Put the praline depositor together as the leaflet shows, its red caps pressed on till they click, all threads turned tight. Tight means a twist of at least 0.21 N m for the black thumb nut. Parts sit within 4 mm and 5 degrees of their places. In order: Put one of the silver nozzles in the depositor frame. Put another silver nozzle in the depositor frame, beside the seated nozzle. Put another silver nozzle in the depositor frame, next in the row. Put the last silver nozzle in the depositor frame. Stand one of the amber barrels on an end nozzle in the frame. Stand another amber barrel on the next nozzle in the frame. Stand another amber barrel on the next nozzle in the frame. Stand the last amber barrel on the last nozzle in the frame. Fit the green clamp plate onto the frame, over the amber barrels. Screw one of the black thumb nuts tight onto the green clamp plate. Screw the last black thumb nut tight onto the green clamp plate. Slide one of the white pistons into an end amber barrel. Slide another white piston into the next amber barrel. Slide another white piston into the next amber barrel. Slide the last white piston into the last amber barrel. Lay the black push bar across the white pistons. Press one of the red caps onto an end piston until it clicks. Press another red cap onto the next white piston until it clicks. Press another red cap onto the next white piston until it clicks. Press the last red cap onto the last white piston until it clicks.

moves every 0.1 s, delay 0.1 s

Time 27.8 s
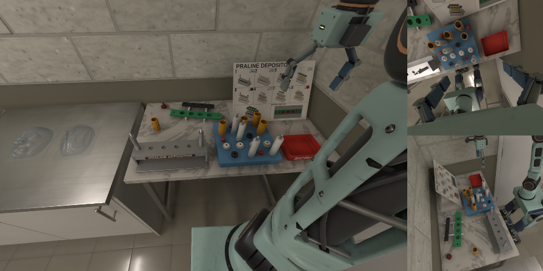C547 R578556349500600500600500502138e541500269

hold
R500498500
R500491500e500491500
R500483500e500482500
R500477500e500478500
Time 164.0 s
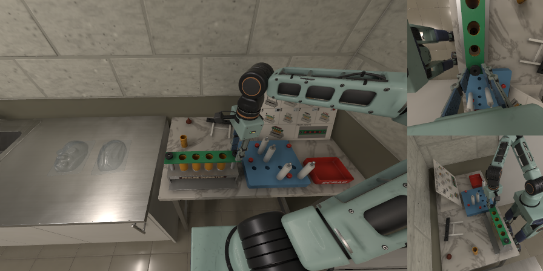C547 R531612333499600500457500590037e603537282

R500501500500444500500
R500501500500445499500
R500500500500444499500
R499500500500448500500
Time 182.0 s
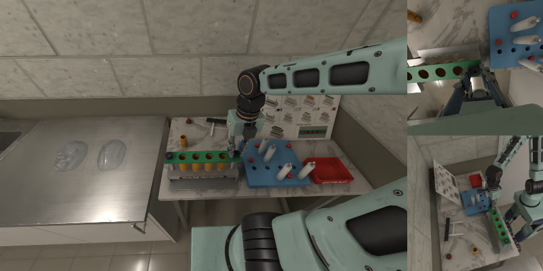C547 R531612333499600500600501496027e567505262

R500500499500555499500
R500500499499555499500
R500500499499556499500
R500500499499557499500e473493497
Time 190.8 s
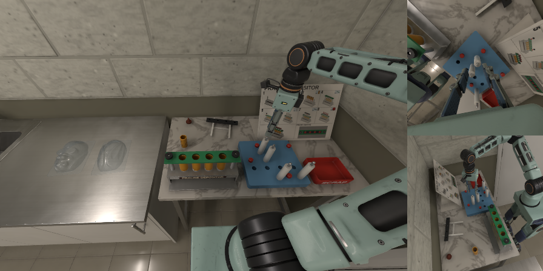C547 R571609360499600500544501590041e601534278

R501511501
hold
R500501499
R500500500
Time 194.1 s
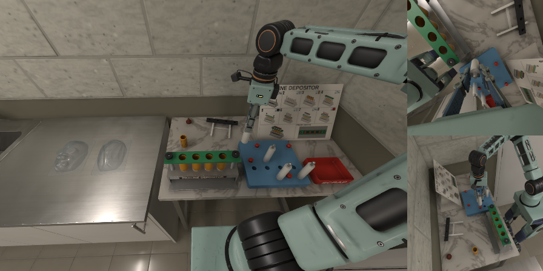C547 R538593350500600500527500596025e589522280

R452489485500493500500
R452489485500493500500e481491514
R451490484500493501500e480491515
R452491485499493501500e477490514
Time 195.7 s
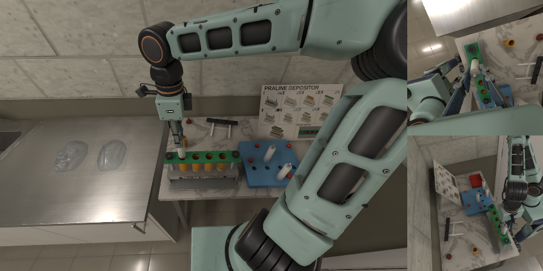C547 R479592332499600500498500600025e559511294

R500502500
R499506500
R499513500
R500519500
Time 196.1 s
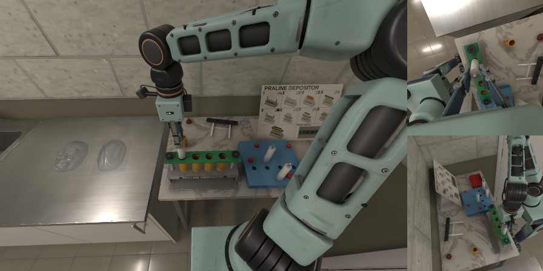C547 R479595332500600500498500600025e558511295

R501523500
R500525500
R500526500
R500523500
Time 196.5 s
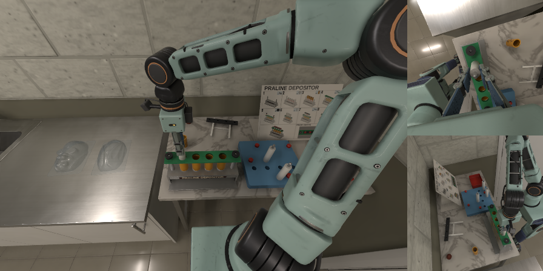C547 R479606332500600500498500600025e557512298

R500518500
R500512499
R500506500
hold
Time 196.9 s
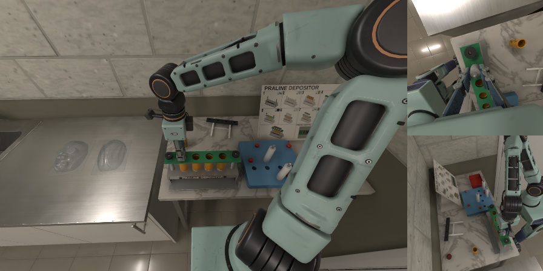C547 R479612332500600500498500600025e556512299

hold
hold
R500500500500500500514
hold
hold
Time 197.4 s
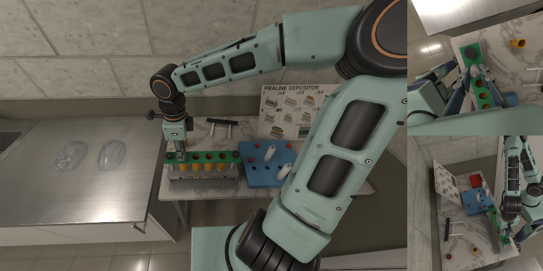C547 R479612332499600500498500600027e556512299

hold
hold
hold
R501493500
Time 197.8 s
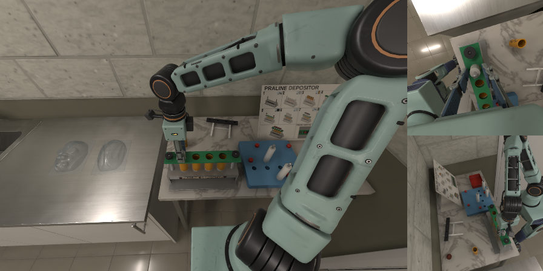C547 R479612332499600500498500600039e556512299

R503481500e506499494
R513472502500500500503e515499489
R528470505e527502484
R542476508e535506483
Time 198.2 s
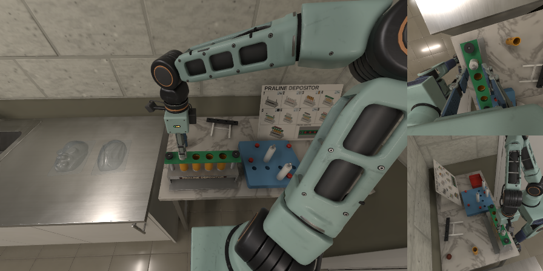C547 R485601333499600500498500600042e563512294

R550485509500500499500e539511483
R552493509
R552498509
R554500510
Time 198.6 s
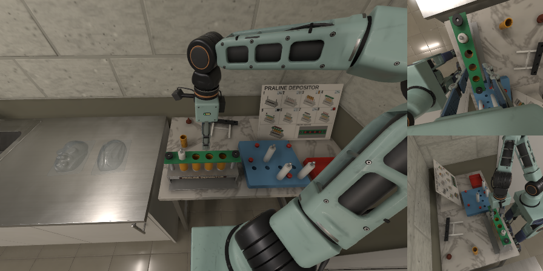C547 R507597337499600501498499600042e580518287

R553503510
R553504510
R553505509
R554506509
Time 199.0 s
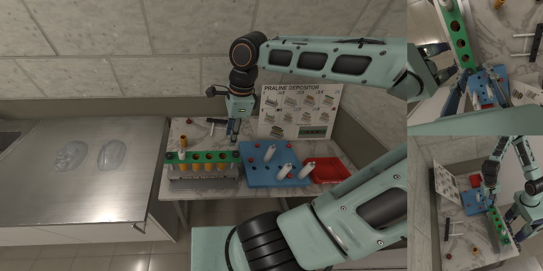C547 R531598341499600500498500600042e594526279

R552506510
R552507510
R553508510
R551509510
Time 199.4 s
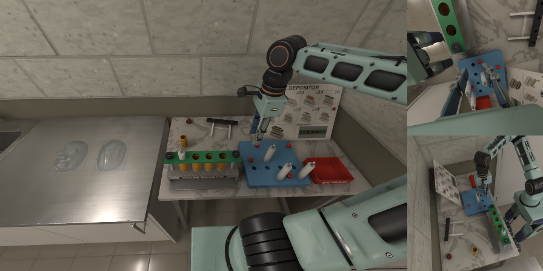C547 R554601345499600500498500600042e602533271

R549511510e515517491
R544513508e513517493
R535516507e510514495
R522516504
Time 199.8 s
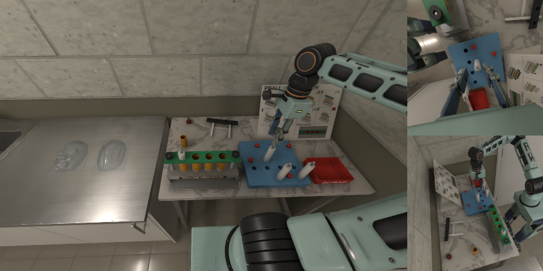C547 R573607348499600500498500600042e608541268

R509516502
R502512501
hold
hold
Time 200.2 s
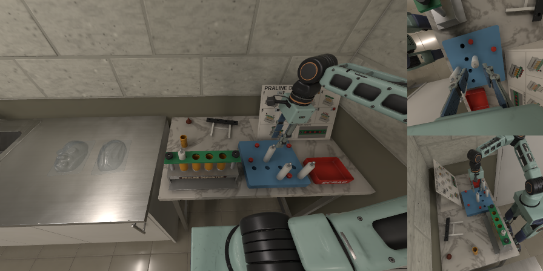C547 R576612349500600500498500600042e609542268

hold
R500513500
R500526500
R500530500e507513503
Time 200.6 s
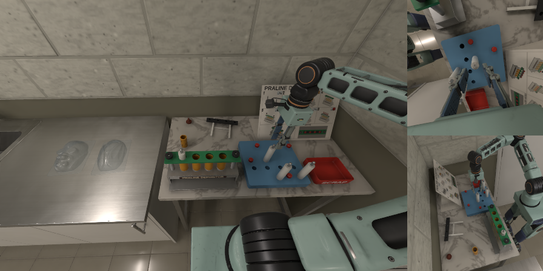C547 R576618349500600500498500600042e610544268

R499527500
R499521500
R500514500
R501506500
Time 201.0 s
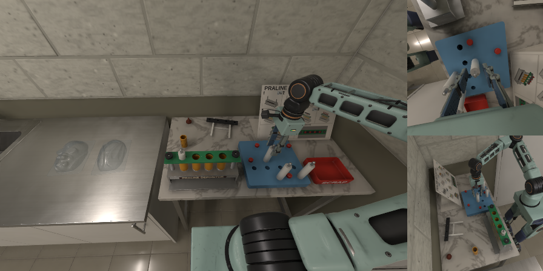C547 R576627349500600500498500600042e612548270

hold
R500500500
R500500500500500500478
hold
hold
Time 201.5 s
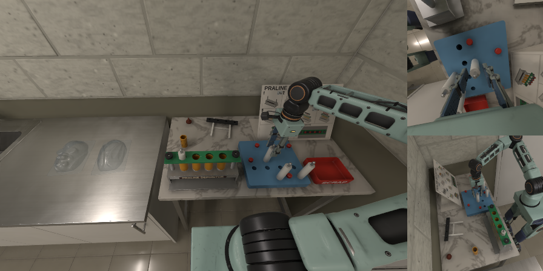C547 R576628349500600500498500600037e612548270

hold
hold
hold
R499492500500500500492
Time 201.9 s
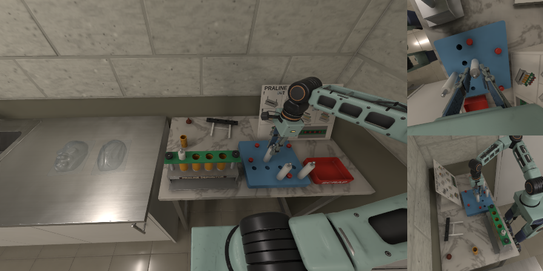C547 R576628349500600500498500600025e612548269

R499479500
R497465499e494488496
R492454498e492484496
R485450497e488479499
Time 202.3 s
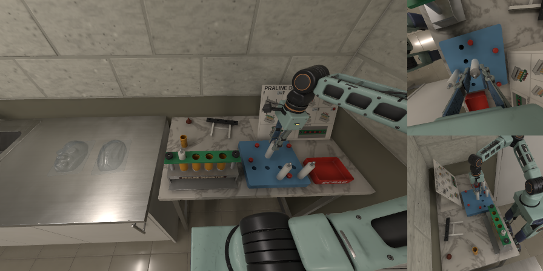C547 R574614348500600501498499600025e609543268

R476451495e485477501
R468458493e484479503
R461463492e483479506
R456470491
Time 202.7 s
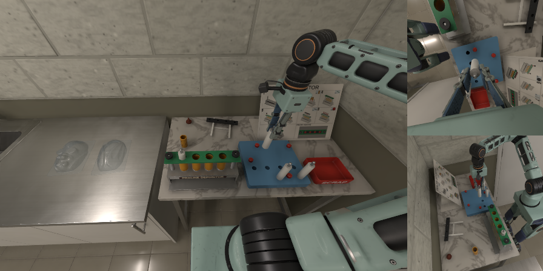C547 R561594346500600501498499600025e602533269

R452476490
R449482490
R447487490
R447491489
